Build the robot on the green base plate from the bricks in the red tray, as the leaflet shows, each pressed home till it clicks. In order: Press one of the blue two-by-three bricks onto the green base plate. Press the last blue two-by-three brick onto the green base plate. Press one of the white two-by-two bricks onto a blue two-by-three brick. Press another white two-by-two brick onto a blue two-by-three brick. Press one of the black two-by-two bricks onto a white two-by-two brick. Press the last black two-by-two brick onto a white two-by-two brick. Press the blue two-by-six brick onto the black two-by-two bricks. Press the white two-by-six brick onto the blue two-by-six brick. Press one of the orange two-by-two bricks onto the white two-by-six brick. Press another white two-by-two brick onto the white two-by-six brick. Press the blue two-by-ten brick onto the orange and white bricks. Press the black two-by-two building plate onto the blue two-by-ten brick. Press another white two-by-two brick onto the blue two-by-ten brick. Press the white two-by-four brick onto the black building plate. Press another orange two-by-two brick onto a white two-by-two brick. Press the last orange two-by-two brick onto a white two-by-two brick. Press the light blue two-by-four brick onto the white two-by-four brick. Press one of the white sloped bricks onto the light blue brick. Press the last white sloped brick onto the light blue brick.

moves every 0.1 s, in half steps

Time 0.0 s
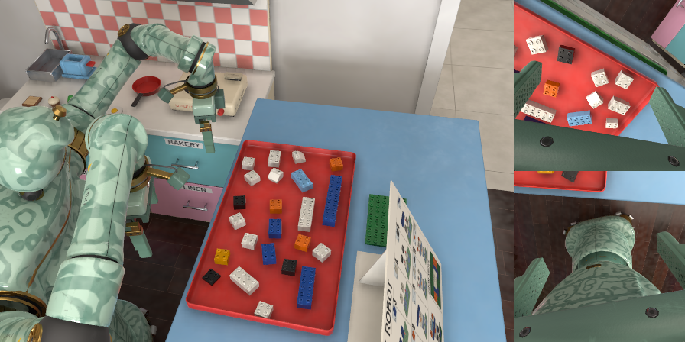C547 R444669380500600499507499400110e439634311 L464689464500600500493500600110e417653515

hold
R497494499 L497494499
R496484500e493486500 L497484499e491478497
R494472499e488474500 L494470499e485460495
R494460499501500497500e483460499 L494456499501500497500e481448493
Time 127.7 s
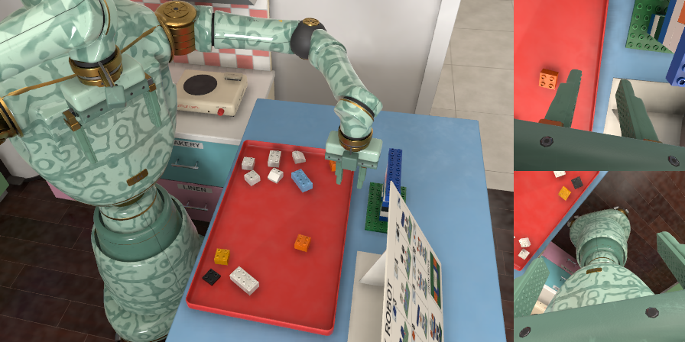C547 R443625391500600500426499433110e377588368 L543701430501600500594499465036e526648499

L398528456499512503500
L401526457498510501500
L398528456498512501500
L398528456499512503500
L398528456501512502500
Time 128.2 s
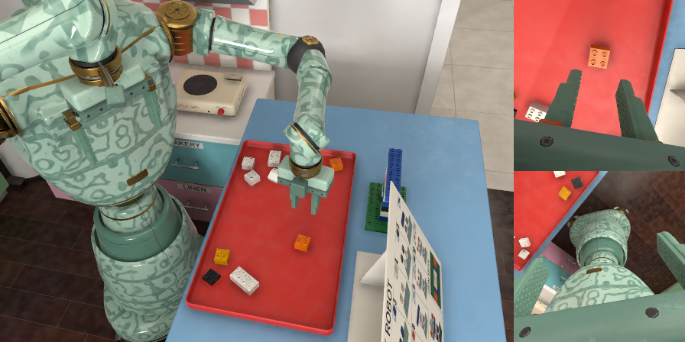C547 R443625391500600500426499433110e377588368 L517709418500600500590500455036e523655490

L401526457500510500500
L402526459498510501500
L400526460498510501500
L399526458500512500500
L398526456500512500500
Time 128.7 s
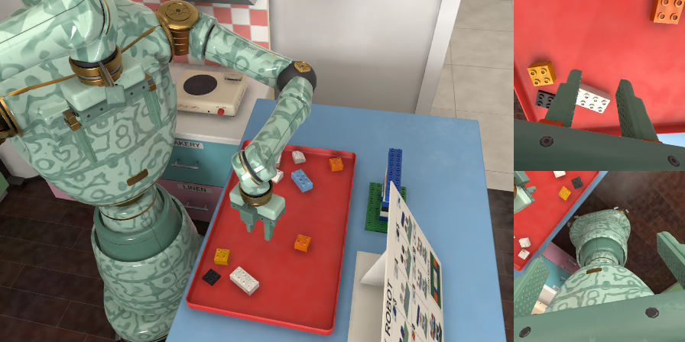C547 R443625392500600499426499433110e377588368 L492716407500600500585500447036e516661474

L401524457498512501500
L399528458498510501500
L411530462498510501500
L424534468500510500500
L448536479
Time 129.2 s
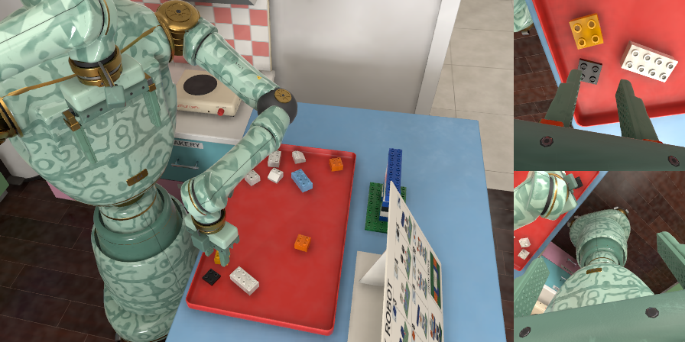C547 R443625391500600500426499433110e377588368 L470723397500600500580500440036e504667458

L471536488498504501500
L488522496498502501500
L496508500
hold
hold
hold
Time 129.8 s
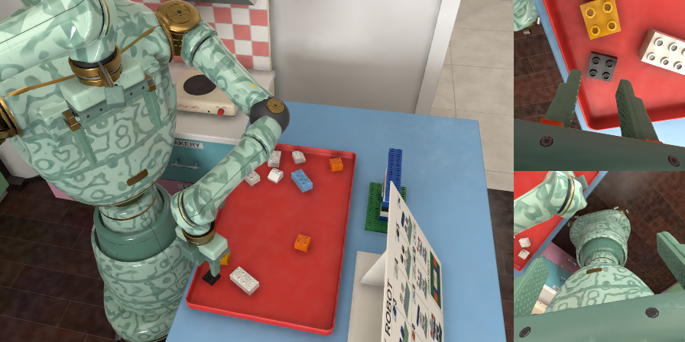C547 R443625391500600500426499433110e377588368 L464729395500600500578500438036e501671456

hold
hold
L503498501
hold
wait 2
L500514500
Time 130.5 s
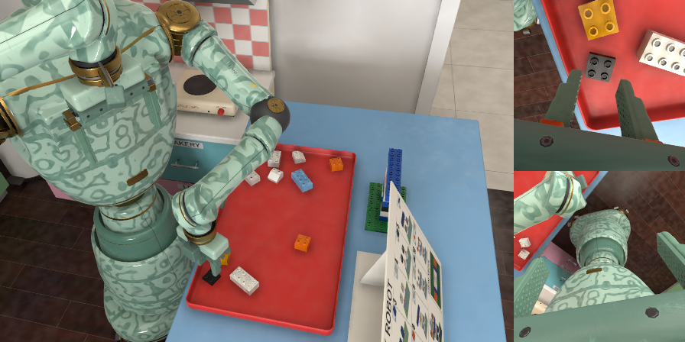C547 R443625391500600500426499433110e377588368 L465729395500600500578500438036e501670457

L500530500502500499500
L500540500
L500538500
L500530500
L498520501
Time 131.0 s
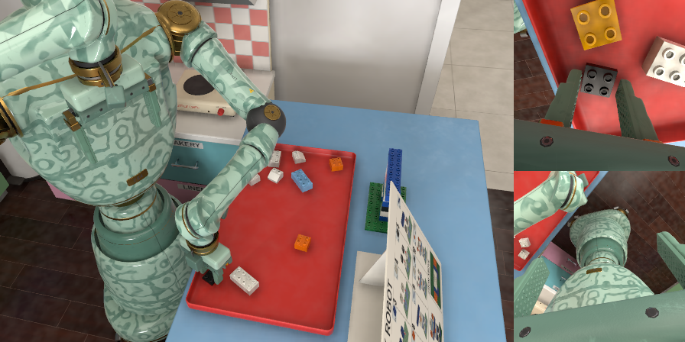C547 R443625391500600500426499433110e377588368 L465738395500600501578500438036e499675457

L498512501
L498506501
hold
L500500500
L500498500500500500464
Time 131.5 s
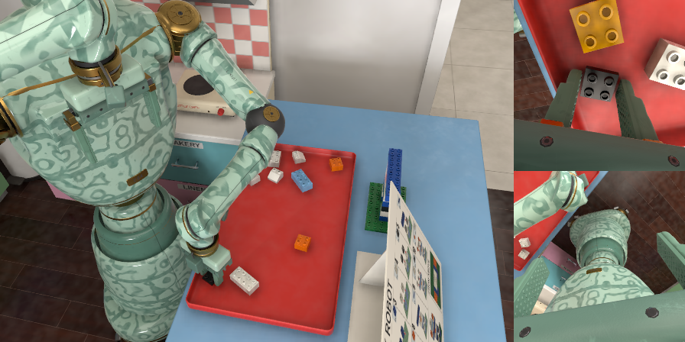C547 R443625391500600500426499433110e377588368 L465739395501600501578500438035e498676457

hold
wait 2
L500496500
L500478500
L502454503
L514430507500498500500
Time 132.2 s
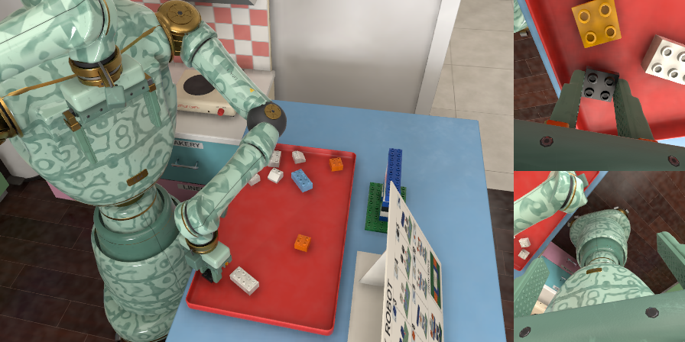C547 R443625391500600500426499433110e377588368 L465735395501600500578500438031e500673457

L531418515500494500500
L561426527500490500500
L584446538502490499500
L599460546503488501500
L601466546503488501500
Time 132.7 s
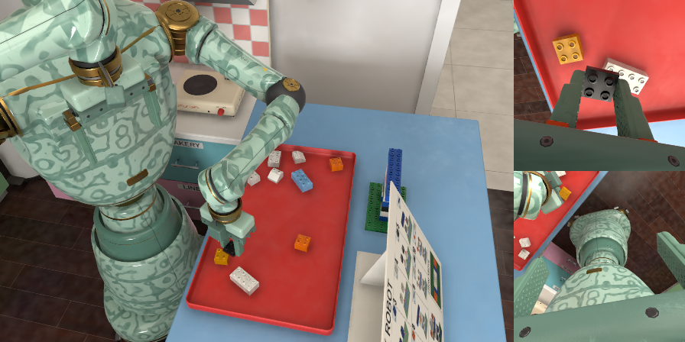C547 R443625391500600500426500433110e377588367 L481718402501600500583500444031e512663467

L604468547500488500500
L604468547500488500500
L601468546502488499500
L603468545502488499500
L603468545502488499500
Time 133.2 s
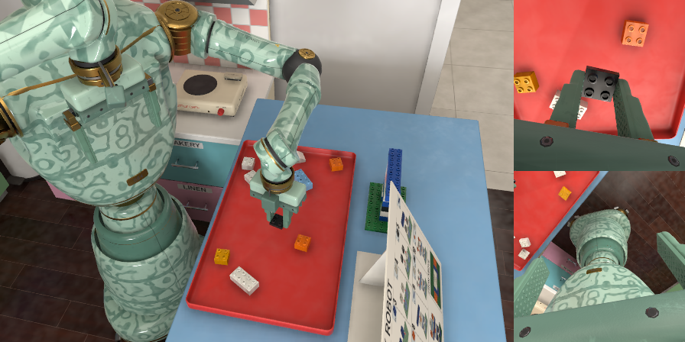C547 R443625391500600500426499433110e377588367 L505711413500600501588500452031e522656484

L601468546502490499500
L600468545499490498500
L601468546499488498500
L601468546502488499500
L600468545502488499500
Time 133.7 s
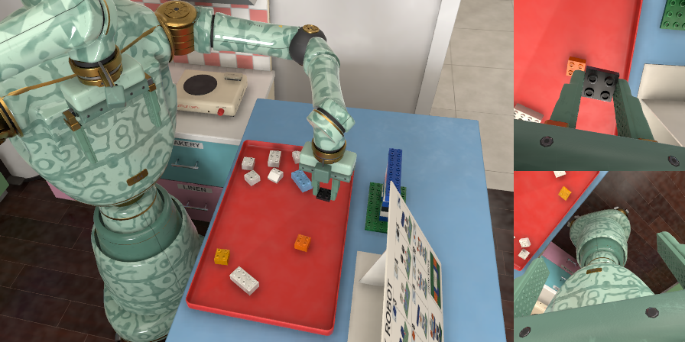C547 R443625392500600500426499433110e377588367 L534702426500600501593500462031e525649497

L603470545500488500500
L603472545499488498500
L604476547501488497500
L603484545501490497500
L596496542502490499500
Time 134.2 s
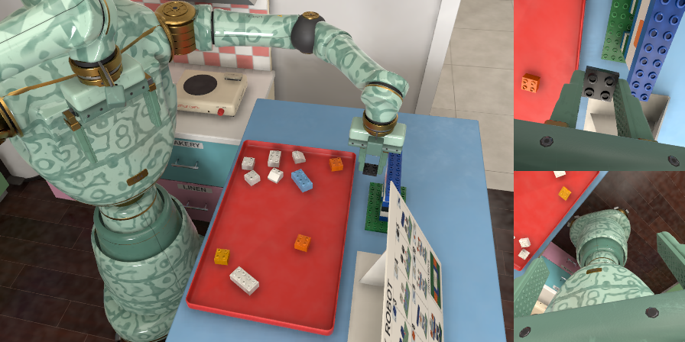C547 R443625391500600500426499433110e377588368 L558696437500600501596501471031e526644500

L587510539501492497500
L561524527501494497500
L533532514
L513522506
L503508501
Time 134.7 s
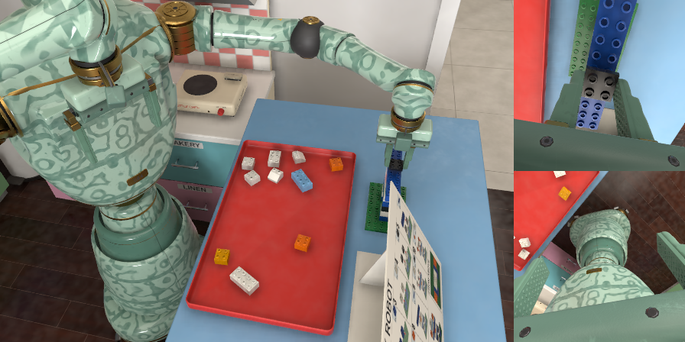C547 R443625391500600500426499433110e377588368 L575700444500600501597500476031e526645496

hold
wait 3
L497500499
hold
hold
hold
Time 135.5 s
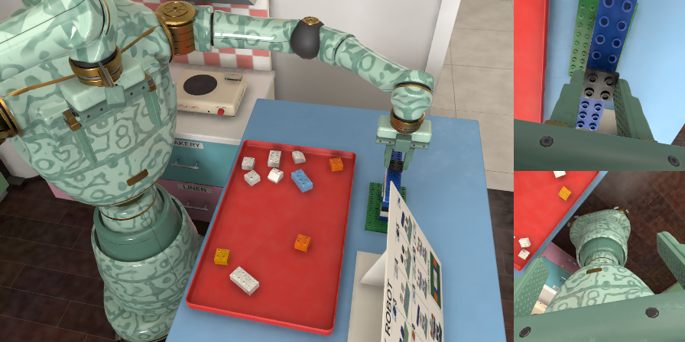C547 R443625391500600500426499433110e377588368 L575701444500600501597500476031e526645496

L497508499
L499516498
L498516497498498501500
L501510497
L501506502
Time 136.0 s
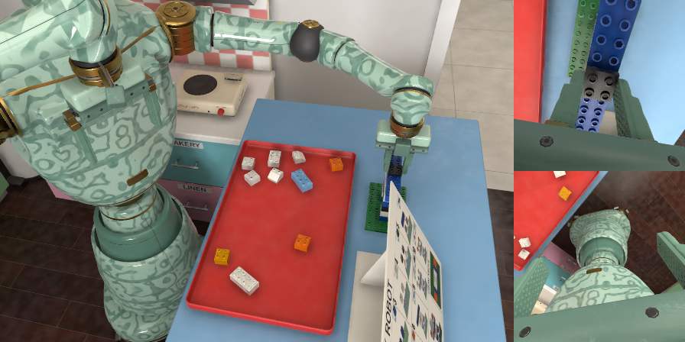C547 R443625391500600500426499433110e377588368 L575704443500600500597500477031e525647496

L499502506
L498502504
L497504499
hold
L500504500
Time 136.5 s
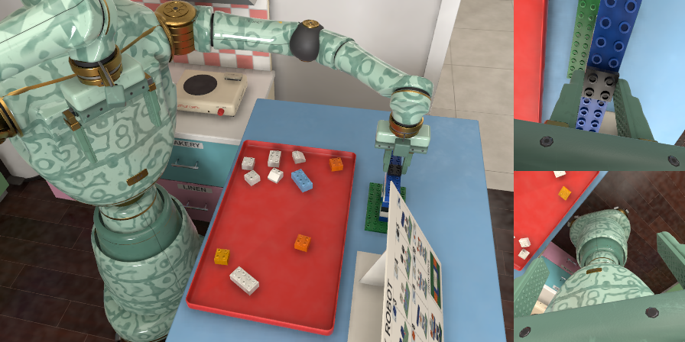C547 R443625392500600500426499433110e377588368 L574704444500600500597500477031e525647496

L501514502
L499524503
L499522503
hold
L501512502
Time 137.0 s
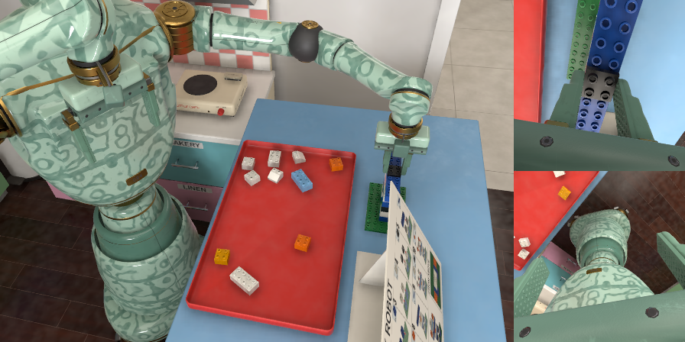C547 R442625392500600500426500433110e377588367 L574705444500600500597500477031e525648496

L501504502
L501502502
hold
hold
L499502503502500499513
hold
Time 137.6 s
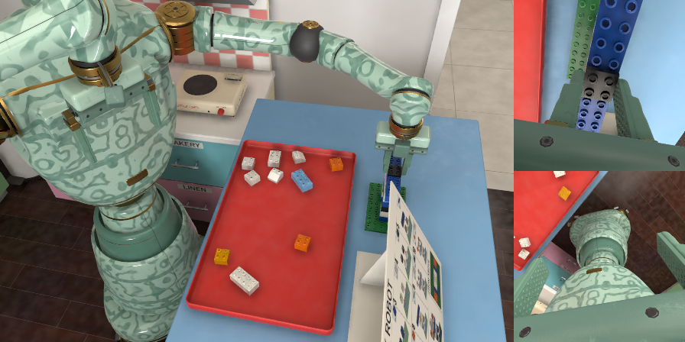C547 R443625391500600500426499433110e377588368 L574705444500600500597500477031e525648496

hold
hold
L498494501
L496476505
L490458514500502500500
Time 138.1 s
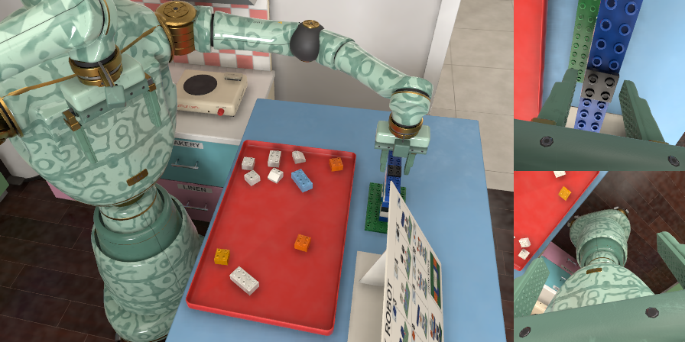C547 R443625391500600500426499433110e377588368 L574704444500600501597500477044e526647497

L470454538500508500500
L450462563500514500500
L436484582498518501500
L431502588498518501500
L428518592501518502500
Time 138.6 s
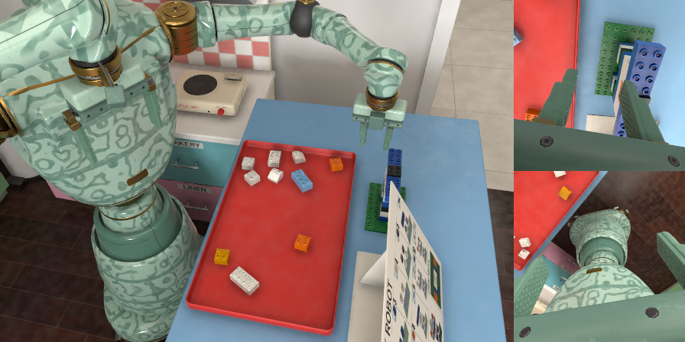C547 R443625392500600500426499433110e377588367 L562697460501600500594499466044e524644521

L428526592501520502500
L427530590499520503500
L427530590499518503500
L427532593501518502500
L427532590501520502500
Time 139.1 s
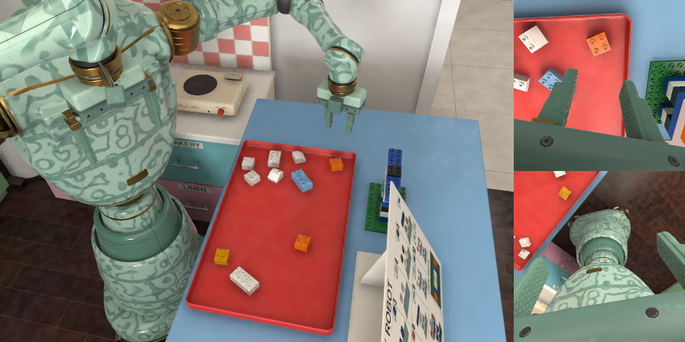C547 R443625392500600500426499433110e377588367 L545704481501600500588499452044e514642548

L427534590501520502500
L427532590499520503500e431470578
L430532591499518503500
L429530589501518502500
L429532589501518502500
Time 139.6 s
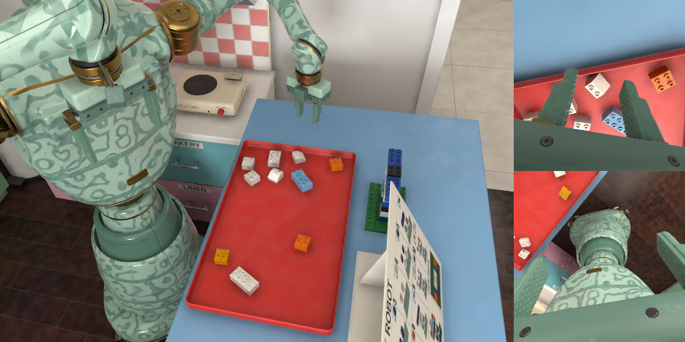C547 R443625392500600500426499433110e377588368 L527712504500600500578500438044e496633567

L429532589500520500500
L429530589500520500500e416464543
L431530588501518502500e417468534
L436534582501518502500e428472525
L446538571500516500500
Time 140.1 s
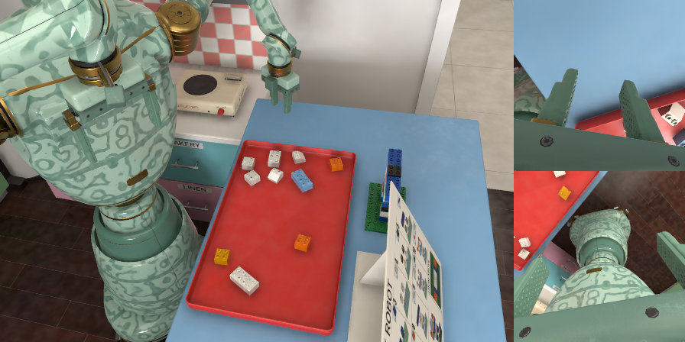C547 R443625392500600500426499433110e377589368 L509721526500600500566500425044e475624577

L460542549500512500500
L477538527
L490524511501502502500
hold
hold
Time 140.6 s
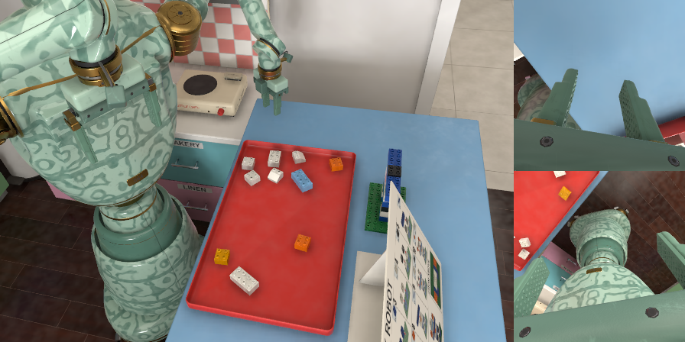C547 R443625391500600500426499433110e377589368 L501729536500600500560500420044e472624578

hold
L500500500 B501499500
B504494500
B510486500
B515478500
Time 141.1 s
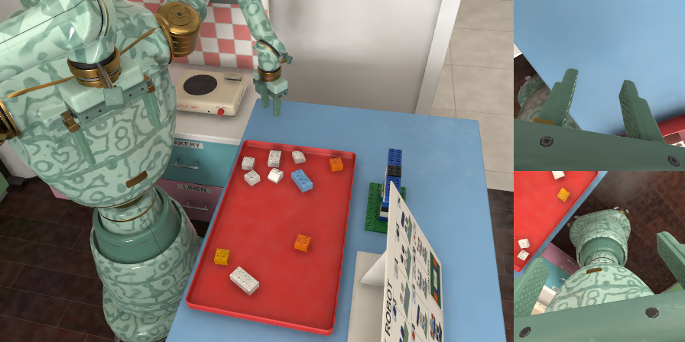C547 R442625389500600499426499433110e376588364 L501729533499600500561500420044e472624575

B520472500
B524467499
B528461499
B530457499
B531456500
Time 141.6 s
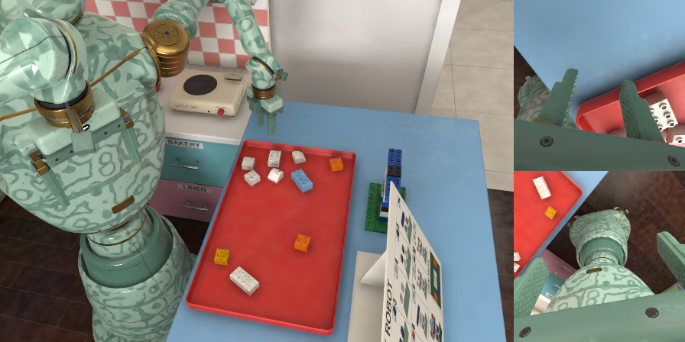C547 R438625370500600499426499433110e371588343 L497729514499600500560500420044e467624553

B532455500
B532454499
B530457499
B528461499
B525465500
